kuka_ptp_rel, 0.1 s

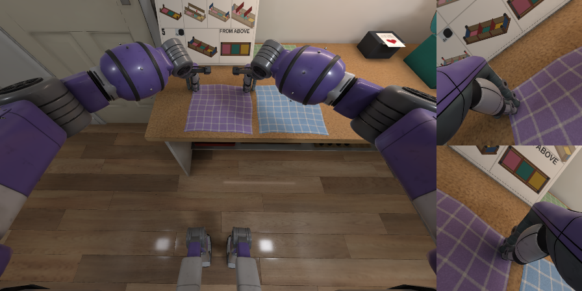R joints 96 30 -76 79 37 -63 57, 665 -118 15, 3 0 -100, 100 -2 3, 0, tips 15 43 124, 22 50 126, 5 47 125, -13 47 122. L joints 99 27 -80 76 39 -61 58, 671 95 16, 4 0 -100, -100 1 -4, 0, tips 15 -44 125, 24 -49 125, 3 -46 125, -13 -47 122. Torso joints 363. Base. Head 0 62. Camera 169 0 443, 47 0 -88, 0 -100 0

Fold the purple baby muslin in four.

R: PTP_REL {A1 0.14, A2 0.06, A3 0.07, A4 0.32, A5 0.07, A6 -0.33, A7 0.05}
R: SET_thumb({thumb_x 0.0, thumb_y -1.3, thumb_z 0.5})
L: PTP_REL {A1 0.16, A2 0.10, A3 0.08, A4 0.34, A5 0.09, A6 -0.32, A7 0.03}
L: SET_thumb({thumb_x 0.0, thumb_y 1.2, thumb_z 0.7})
L: SET_index({index_x 0.1, index_y -0.9, index_z 0.8})
